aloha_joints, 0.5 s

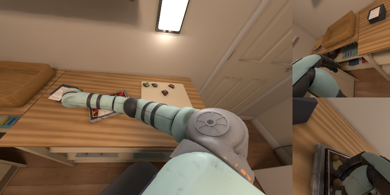R joints 66 11 -44 55 50 -118 134, 622 -98 39, 0 0 -100, 61 -79 0, 17, tips 12 25 104, 19 54 104, 4 56 105. L joints -51 93 73 125 111 -77 52, 375 418 302, 0 0 -100, -100 0 0, 81, tips 13 10 103, 18 -89 104, 3 -90 105. Torso joints 234. Base. Head -42 42. Camera 126 -54 578, 46 -50 -73, -67 -74 9
[-0.888, 1.620, 1.266, 2.181, 1.935, -1.339, 0.904, 1.00, 0.013, 0.010, 0.103, 0.018, -0.089, 0.104, 0.003, -0.090, 0.105, 1.150, 0.187, -0.763, 0.962, 0.867, -2.062, 2.341, 0.21, 0.012, 0.025, 0.104, 0.019, 0.054, 0.104, 0.004, 0.056, 0.105, 0.234, 0.000, 0.000, 0.000, -0.737, 0.727]

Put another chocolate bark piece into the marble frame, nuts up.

[-0.888, 1.620, 1.266, 2.182, 1.935, -1.339, 0.905, 1.00, 0.013, 0.010, 0.103, 0.018, -0.089, 0.104, 0.003, -0.090, 0.105, 1.153, 0.192, -0.730, 1.001, 0.887, -2.126, 2.354, 0.30, 0.012, 0.021, 0.105, 0.019, 0.057, 0.105, 0.005, 0.057, 0.106, 0.234, 0.000, 0.000, 0.000, -0.736, 0.727]
